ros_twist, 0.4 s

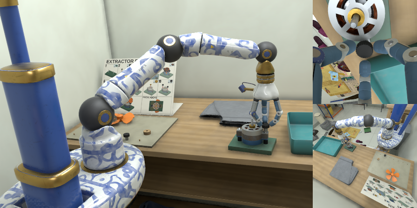R 466 -425 108, -2 -1 -100, 76 -65 -1, 29, tips 0 -23 147, 19 11 146, -19 11 146. Base. Camera -686 -712 595, 80 52 -32, 51 -85 -10

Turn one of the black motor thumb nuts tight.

twist: {linear: {x: -0.001, y: 0.000, z: -0.008}, angular: {x: 0.02, y: 0.00, z: 1.83}}
gripper: {position: 0.029}
thumb: {thumb_x: 0.000, thumb_y: 0.000, thumb_z: 0.000}
index: {index_x: 0.000, index_y: 0.000, index_z: 0.000}
middle: {middle_x: 0.000, middle_y: 0.000, middle_z: 0.000}
cmd_vel: {linear: {x: 0.000, y: 0.000}, angular: {z: 0.000}}
